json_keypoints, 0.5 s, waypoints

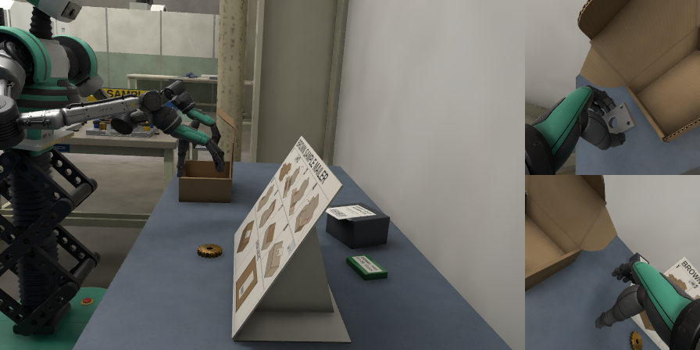R 558 -296 942, 13 3 -99, 95 28 14, 90, tips 15 -6 125, 21 99 125, 4 99 126, -13 100 122, -28 99 105. L 538 135 924, 4 1 -100, -100 2 -4, 49, tips 15 -11 124, 21 -75 125, 4 -75 126, -12 -75 121, -28 -70 109. Base. Camera 660 -1420 1232, 6 96 -26, 100 -5 6
{"right": {"points": [542.0, -299.1, 1060.6, 506.0, -311.5, 934.2, 610.3, -280.6, 949.1], "thumb": [15.1, -5.7, 124.9], "index": [20.8, 99.0, 125.3], "middle": [4.1, 99.1, 125.6], "ring": [-12.6, 99.8, 121.6], "little": [-27.8, 99.5, 104.9]}, "left": {"points": [533.3, 133.7, 1043.9, 503.2, 135.6, 922.7, 571.8, 134.2, 925.2], "thumb": [14.6, -11.2, 124.4], "index": [21.1, -74.7, 125.5], "middle": [3.9, -75.1, 125.7], "ring": [-12.4, -75.2, 121.4], "little": [-27.8, -70.5, 109.3]}, "base": [0.0, 0.0, 0.000]}

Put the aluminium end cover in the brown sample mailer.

{"right": {"points": [542.2, -299.2, 1060.1, 506.4, -311.5, 933.8, 610.2, -280.8, 948.7], "thumb": [15.0, -5.7, 124.9], "index": [20.8, 99.5, 125.8], "middle": [4.1, 99.3, 124.8], "ring": [-12.6, 100.0, 121.6], "little": [-28.0, 98.6, 104.5]}, "left": {"points": [537.2, -0.2, 1047.7, 514.3, 0.7, 926.9, 568.1, 0.7, 928.7], "thumb": [15.7, -33.6, 121.3], "index": [20.7, -62.6, 123.4], "middle": [4.1, -68.9, 124.2], "ring": [-12.2, -72.8, 121.0], "little": [-27.7, -71.2, 109.3]}}
